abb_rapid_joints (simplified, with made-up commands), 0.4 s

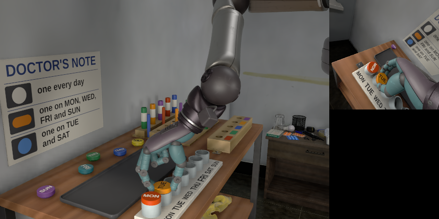R joints 29 92 54 113 28 -60 -76, 473 163 52, 0 0 -100, 99 16 0, 30, tips 17 23 124, 25 68 125, 7 69 124, -10 43 56, -22 42 51. Torso joints 802. Base. Camera 320 747 362, 24 -94 -24, -97 -25 0
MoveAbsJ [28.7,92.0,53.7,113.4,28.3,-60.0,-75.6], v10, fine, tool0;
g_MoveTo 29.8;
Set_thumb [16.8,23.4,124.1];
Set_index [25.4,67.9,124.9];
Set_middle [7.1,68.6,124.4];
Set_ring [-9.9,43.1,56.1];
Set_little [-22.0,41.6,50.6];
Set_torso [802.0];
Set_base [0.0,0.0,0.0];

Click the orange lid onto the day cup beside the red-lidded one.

MoveAbsJ [28.5,95.1,52.1,111.1,25.2,-59.4,-75.2], v40, fine, tool0;
g_MoveTo 14.9;
Set_thumb [19.8,66.1,105.0];
Set_index [21.2,45.7,116.9];
Set_middle [5.7,48.4,115.6];
Set_ring [-10.0,42.9,55.9];
Set_little [-21.7,41.6,50.5];
Set_base [-0.1,-0.2,0.0];
